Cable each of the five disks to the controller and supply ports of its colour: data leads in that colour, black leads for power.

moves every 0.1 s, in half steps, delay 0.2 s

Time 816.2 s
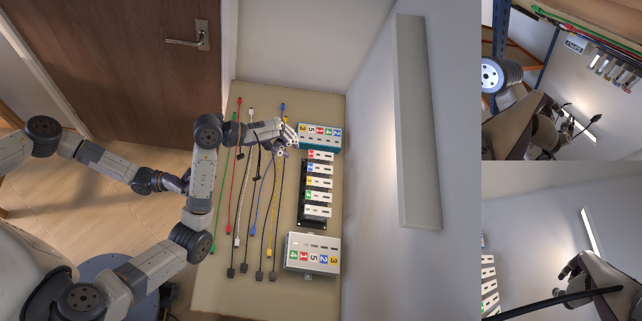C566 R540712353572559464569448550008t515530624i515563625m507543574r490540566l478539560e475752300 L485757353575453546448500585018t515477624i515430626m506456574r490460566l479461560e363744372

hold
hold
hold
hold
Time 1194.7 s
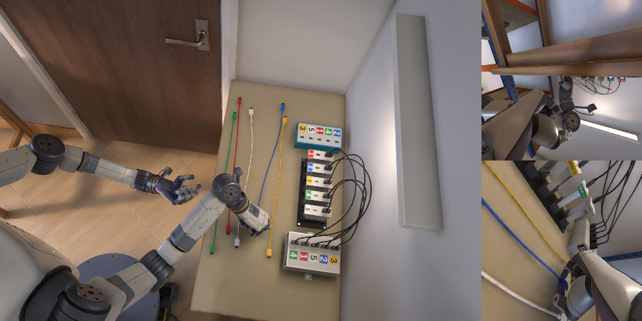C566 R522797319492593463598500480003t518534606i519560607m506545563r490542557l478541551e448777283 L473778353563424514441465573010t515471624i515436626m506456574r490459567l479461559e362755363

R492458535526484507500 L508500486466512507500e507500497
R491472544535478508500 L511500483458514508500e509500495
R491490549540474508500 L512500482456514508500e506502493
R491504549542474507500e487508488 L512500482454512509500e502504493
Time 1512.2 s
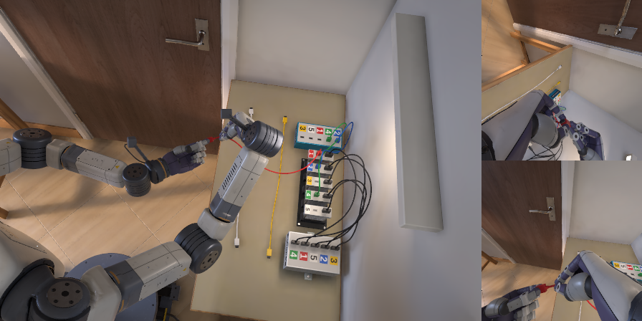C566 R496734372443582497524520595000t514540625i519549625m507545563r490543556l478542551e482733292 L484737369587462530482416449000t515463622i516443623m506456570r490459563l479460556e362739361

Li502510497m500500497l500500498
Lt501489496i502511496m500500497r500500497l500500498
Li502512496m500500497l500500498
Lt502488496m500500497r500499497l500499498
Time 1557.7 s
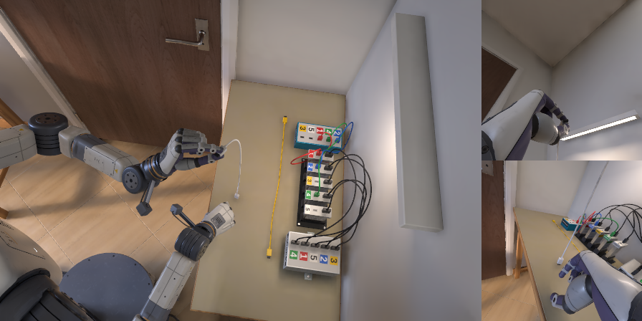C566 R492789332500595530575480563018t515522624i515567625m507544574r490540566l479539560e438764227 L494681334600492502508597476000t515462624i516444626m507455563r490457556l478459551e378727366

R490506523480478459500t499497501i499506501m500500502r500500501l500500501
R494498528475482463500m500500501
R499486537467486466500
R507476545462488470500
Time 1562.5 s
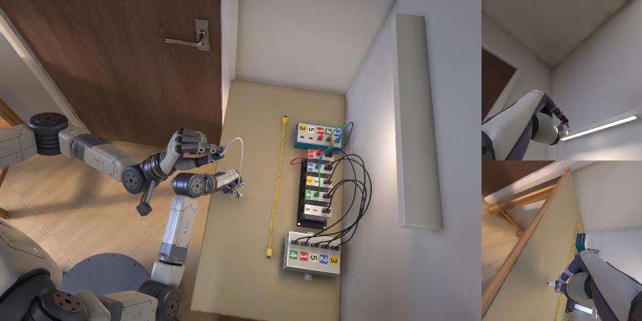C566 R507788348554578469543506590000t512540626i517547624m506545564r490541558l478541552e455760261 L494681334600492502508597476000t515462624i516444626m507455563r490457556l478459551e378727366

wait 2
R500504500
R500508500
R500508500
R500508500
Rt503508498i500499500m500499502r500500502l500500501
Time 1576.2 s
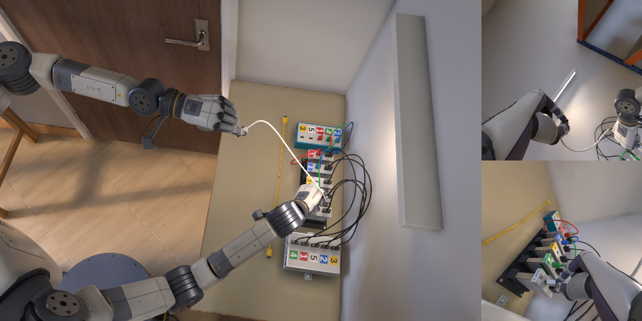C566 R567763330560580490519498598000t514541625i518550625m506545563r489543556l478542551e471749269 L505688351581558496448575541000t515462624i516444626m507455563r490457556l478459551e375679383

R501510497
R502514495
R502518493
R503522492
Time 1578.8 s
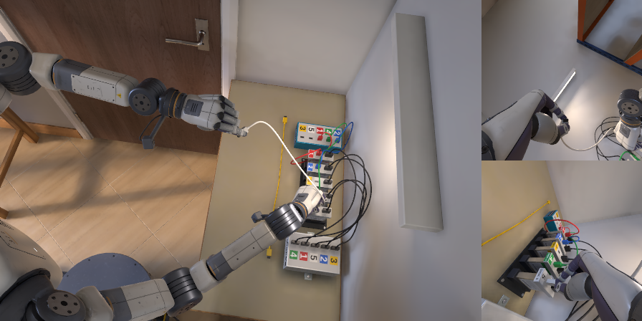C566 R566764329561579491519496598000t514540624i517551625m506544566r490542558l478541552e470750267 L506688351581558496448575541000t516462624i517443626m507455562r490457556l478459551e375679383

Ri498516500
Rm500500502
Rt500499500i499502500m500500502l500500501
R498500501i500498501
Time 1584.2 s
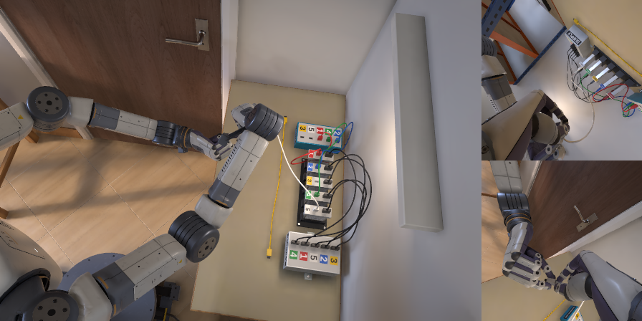C566 R511738378511599497455508589000t515541625i516557626m506543574r490540566l478539560e480721297 L507745376591489541460504591000t515462624i516444626m507455562r490457556l478459551e383707374

Rm500500497l501500497
Rm500500497r500500497l501500497
Rt500507498m500500497r500500497
Rm500500497r500500497l500500498
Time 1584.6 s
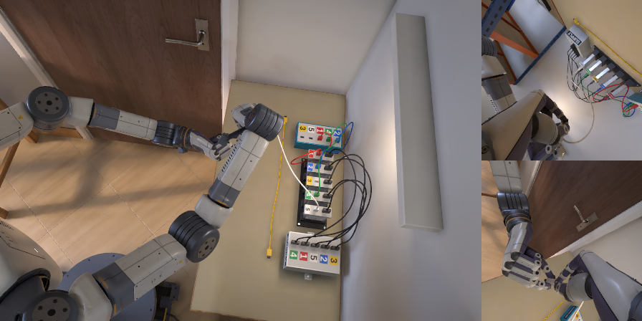C566 R511738378511599497455507589000t516541624i517554625m506543571r490540563l479539557e480721297 L507745376591488541460504591000t515462624i516444626m507455562r490457556l478459551e383707374

Rt500508498m500500497r500500497l500501498
Rt500508497i501492497m500500497l500501498
Rm500500497r500501498
Rt500508497r500501498l500501498
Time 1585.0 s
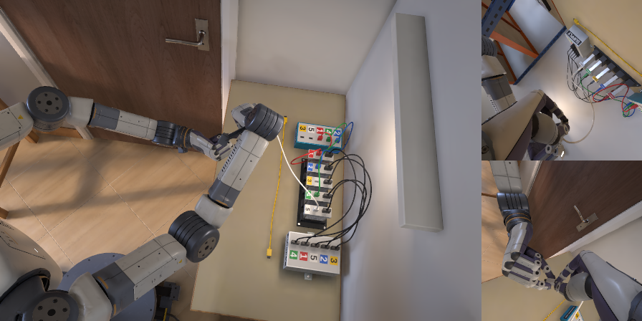C566 R511738378511599497455507589000t516542624i517554625m506544567r490540560l479540554e480721297 L507745376591488541460504591000t515462624i516444626m507455562r490457556l478459551e383707374

Rm500501498
Rt500509497i501492497m500501498r500501498
Rl500501499 Lt500492498i501509497
Ri501491497m500501498r500501499 Lt499500500i500501500
Rt501510497r499501499 Lt500502500i500498500
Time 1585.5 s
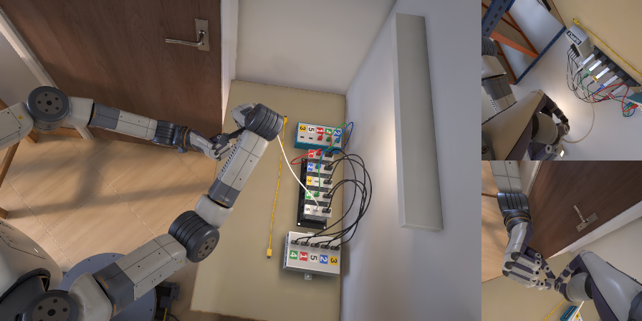C566 R511738378511599497455507589000t515542624i516553625m506545564r490541557l478541552e480721297 L507745376591488541460504591000t515462624i516444626m507455562r490457556l478459551e383707374

Ri502491497 Lt500504500i500496500
Ri502490496r500501499 Lt500508500i499492499m500500502r500501502l500501501
Lt500508500i499492499m500501507r500500504l501503503
Rt500511496 Lt500504500i499495499m500501505r500501504l501502505
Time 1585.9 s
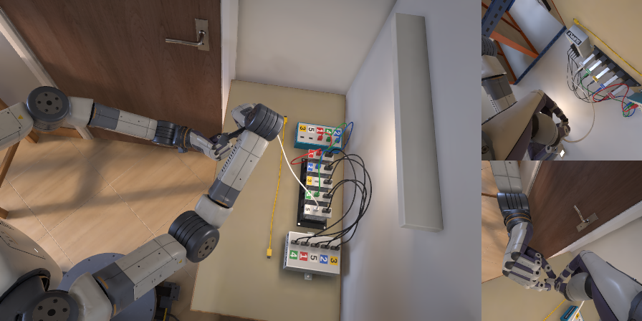C566 R511738378511599497455508589000t516542624i517553625m506545563r490542556l478542551e480721297 L507744376591488541460504591005t515467624i516439626m507455563r490457556l478459551e383707374

Li500499500m500501507
Lm500500505r500503504
Rt500510496 L500500500m500500505r500502505l500499503
hold
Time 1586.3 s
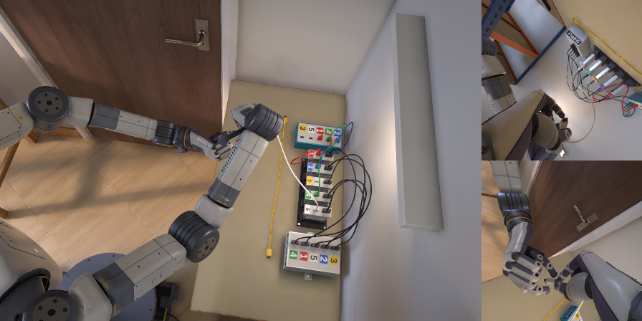C566 R511738378511599497455508589000t516543624i517553625m506545563r490543556l478542551e480721297 L507744376591488541460504591011t515471624i515434625m507457571r490459561l479461556e383707374

Ll500500502
Lr500500501l500500501
Lr500500501
Lm500500501l501500501
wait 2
R511490506501502497500 L494500496
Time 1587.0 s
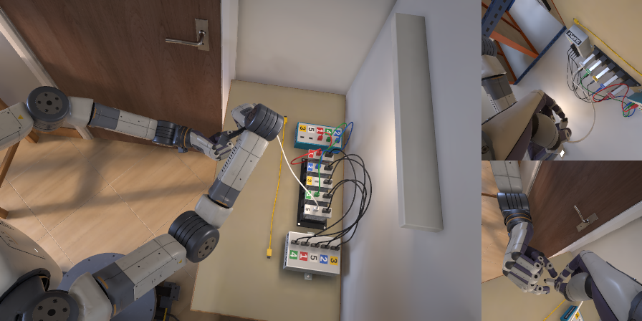C566 R511738378511599497455508589000t516543624i517553625m506545563r490543556l478542551e480721297 L507744376591488541460504591010t515471624i515435625m507457574r490460566l479461559e383707374

R525482516502506495500 L486502492
R542494525502512489500 L477502490
R552516529502516484500 L472504487
R562540532505522479500t500511496i501489496 L466504485
R565552530507526474500t501513495i502488495 L464504484
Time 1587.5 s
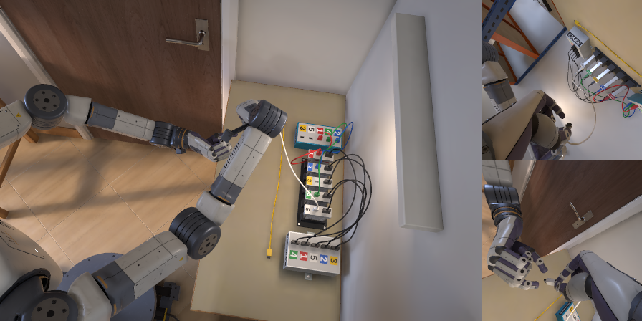C566 R517737381516599497460509591000t516543624i517553625m506545563r490543556l478542551e481717299 L504745374591488541459503591010t515471624i515435625m507457574r490460566l479460559e378707377

R568560527509526473500t501514495i503486495 L463504482
R570560524513524472500 L461506483
R573556523514524471500 L461506483
R573552521517522472500i500487494 L463504482
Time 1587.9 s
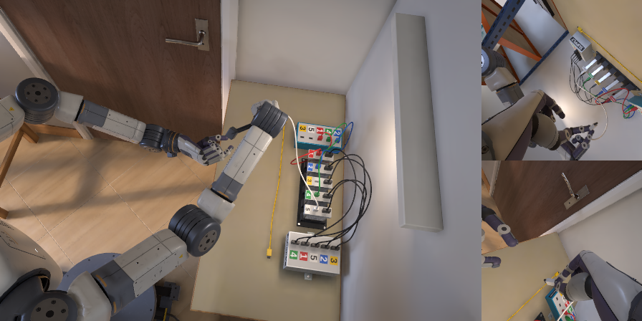C566 R531747387532595498477510597000t517542624i518552625m506545562r490543556l478542551e480717300 L496746371591489541459503591010t515471624i515435625m507457574r490460566l479460559e371709381

R567544519516520475500t499515494 L468504484
R557536514513516478500 L472502487
R543526511511512483500 L479502491
R531516507508508488500 L484502493
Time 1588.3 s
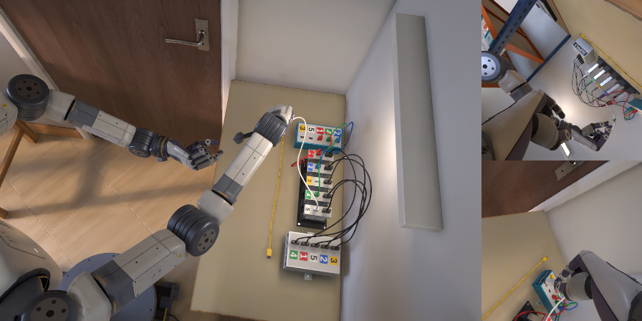C566 R546757391548588501493503600000t516543624i517552625m506545562r490543556l478542551e480717301 L489747368591489541459503591010t515471624i515435625m507457574r490460566l479460559e365710384

R517510504506504493500
hold
hold
hold
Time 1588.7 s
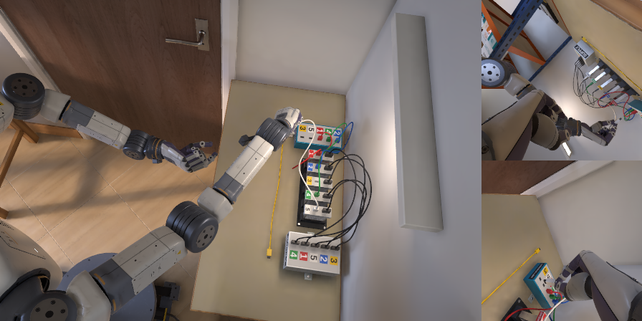C566 R551759392554584502498498600000t516543624i517552625m506545562r490543556l478542551e479716302 L486747367591489541460504591010t515471624i515435625m507457574r490460566l479460559e363711385

hold
R501500497 B500500501
R503500492 B501499502
R506500487500502500500 B501498504
R508500482500504500500 B501498507
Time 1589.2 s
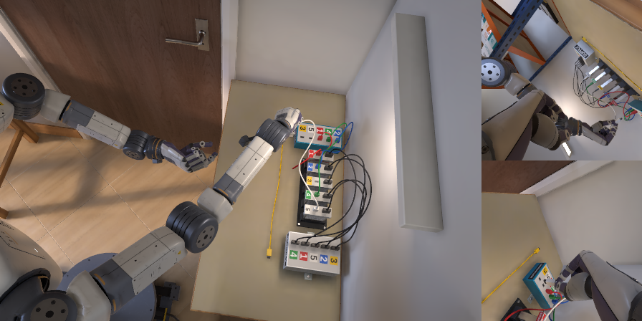C566 R551759392554584503498498600000t516543624i517552625m506545562r490543556l478542551e480717301 L486747367591489541460503591010t515471624i515435625m507457574r490460566l479460559e363711385

R510500475500504500500 B501497510
R512500470500504500500 B502496512
R516500464500506500500 B503496514
R519500460500508500500 B502495515
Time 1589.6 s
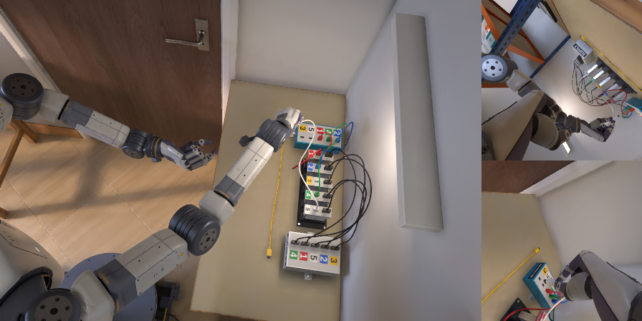C566 R551760392554584502498498600000t516543624i517552625m506545562r490543556l478542551e481721300 L485747369590489543457504590010t515471624i515435625m507457574r490460566l479460559e361710385

R519502456500508500500 B502494517
R521498449500508500500 B503494519
R524500446500508500500 L499500498 B503493521
R524500446500510500500 B503492521
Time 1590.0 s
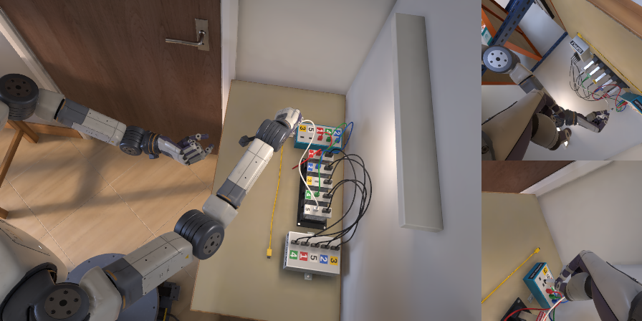C566 R551759392554584503498498600000t516543624i517552625m506545562r490543556l478542551e484726298 L483747375588489547453503588010t515471624i515435625m507457574r490460566l479460559e357710384

R527502442500510500500 B503492522
R526500440498510501500 B503492523
R526500440498510501500 B503492524
R526500440500510500500 B503492524
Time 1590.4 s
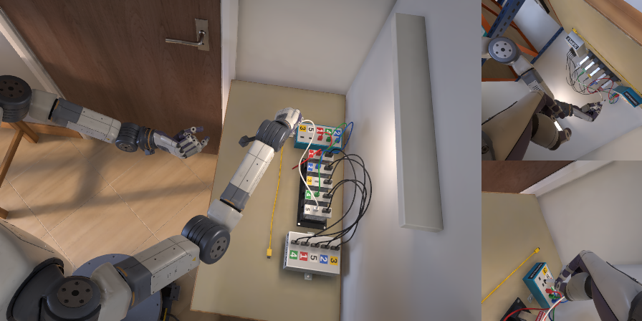C566 R552760391554584502498498600000t516543624i517552625m506545562r490543556l478542551e488732297 L479747381584489553447504585010t515471624i515435625m507457574r490460566l479460559e353711382

R526500440500510500500 B503492524
R526500440500510500500 B503492523
R527500442500510500500 B502492523
R526502445500510500500 B502492523
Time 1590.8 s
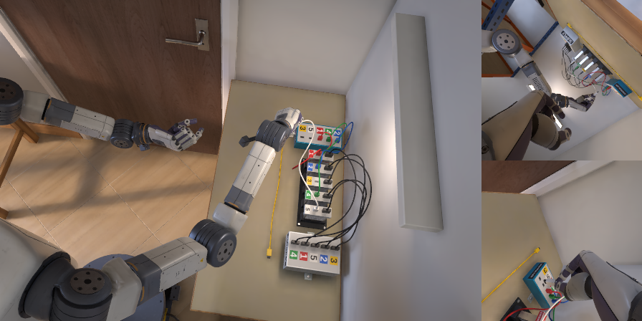C566 R551759392554584502498498600000t516543624i517552625m506545562r490543556l478542551e493735295 L473747388580489558442504581010t515471624i515435625m507457574r490460566l479460559e348711380

R525500447500510500500 B502492522
R522500453500508500500 B501492520
R523500455500508500500 B501493518
R520500458500508500500 B502494516
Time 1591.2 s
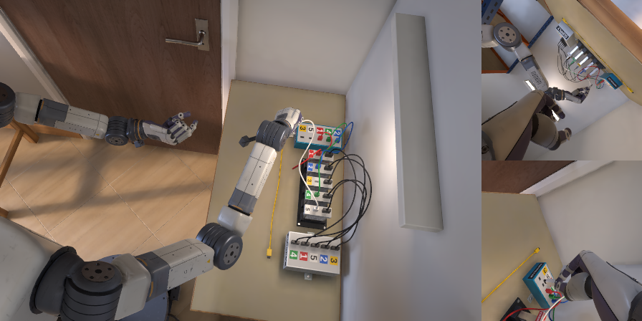C566 R551760392554584503498498600000t516543624i517552625m506545562r490543556l478542551e496738294 L468747394576489564436504577010t515471624i515435625m507457574r490460566l479460559e344711377

R516500464498508501500 B501495515
R514500471498506501500 B500496513
R511500474500504500500 B501496511
R511498479 B501497509
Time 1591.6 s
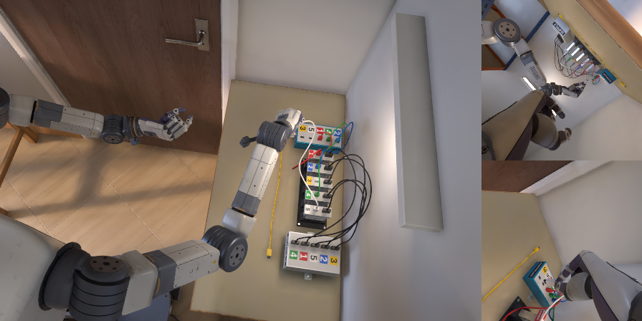C566 R552760391554584502499499600000t516543624i517552625m506545562r490543556l478542551e499740294 L465747397573489567433504574010t515471624i515435625m507457574r490460566l479460559e341711375

R509500486500502500500 B500498507
R505502492
R500500496499502498500 B500500501
hold
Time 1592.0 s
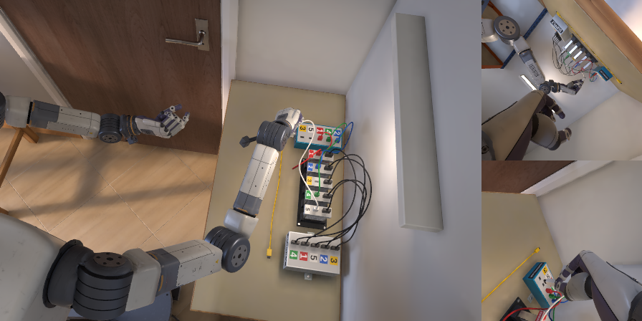C566 R552760392554584502498498600000t516543624i517552625m506545562r490543556l478542551e500740293 L463747399571489569431503572010t515471624i515435625m507457574r490460566l479460559e340711374

hold
hold
R514504508501504497500
R530508516502508493500
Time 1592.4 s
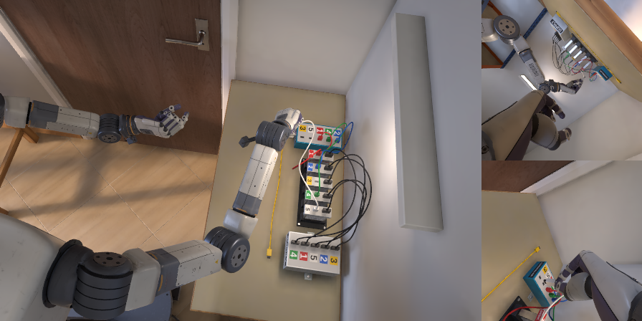C566 R552760391555584502499499600000t516543624i517552625m506545562r490543556l478542551e500740293 L462747399571489569431504572010t515471624i515435625m507457574r490460566l479460559e340711374

R546516525505512490500
R559522531506514487500
R569530535507516484500
R571536534505516485500
